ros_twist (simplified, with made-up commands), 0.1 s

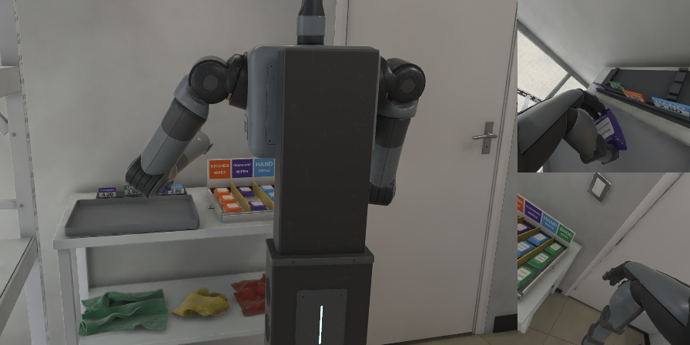R 424 -315 252, 0 0 -100, 100 0 0, 96, tips 17 -13 122, 29 106 123, 6 107 125, -18 107 121. L 509 397 83, 0 1 -100, -32 -95 -1, 57, tips 17 -10 124, 27 -83 125, 6 -83 125, -13 -41 62. Base. Camera -1057 233 511, 97 -10 -24, -10 -99 2

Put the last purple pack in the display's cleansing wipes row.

right_twist: {linear: {x: 0.000, y: 0.000, z: 0.000}, angular: {x: 0.00, y: 0.00, z: 0.00}}
right_gripper: {position: 0.096}
right_thumb: {thumb_x: 0.000, thumb_y: 0.000, thumb_z: 0.000}
right_index: {index_x: 0.000, index_y: 0.000, index_z: 0.000}
right_middle: {middle_x: 0.000, middle_y: 0.000, middle_z: 0.000}
right_ring: {ring_x: 0.000, ring_y: 0.000, ring_z: 0.000}
left_twist: {linear: {x: 0.017, y: -0.277, z: 0.003}, angular: {x: -0.04, y: 0.01, z: -1.19}}
left_gripper: {position: 0.054}
left_thumb: {thumb_x: 0.000, thumb_y: 0.000, thumb_z: 0.000}
left_index: {index_x: 0.000, index_y: 0.000, index_z: 0.000}
left_middle: {middle_x: 0.000, middle_y: 0.000, middle_z: 0.000}
left_ring: {ring_x: 0.000, ring_y: 0.000, ring_z: 0.000}
cmd_vel: {linear: {x: 0.000, y: 0.000}, angular: {z: 0.00}}
